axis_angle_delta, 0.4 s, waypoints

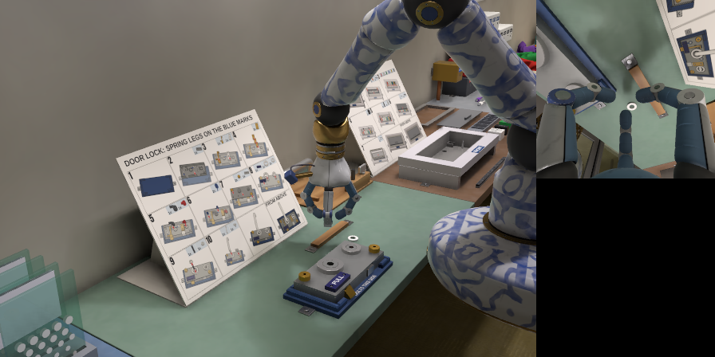R 447 20 888, 0 -1 -100, 29 -96 1, 31, tips 0 -23 132, 20 12 132, -20 12 133. Base. Camera 68 1091 1426, 41 -84 -36, -90 -43 -2

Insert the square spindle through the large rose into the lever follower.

position: 1.5 -3.1 -0.4; rotation: 0.17 0.71 -0.69 3.4; gripper: 3.1; thumb: 0.0 0.1 0.0; index: -0.1 -0.1 0.0; middle: 0.0 0.0 -0.1
base: 0.0 0.0 0.0
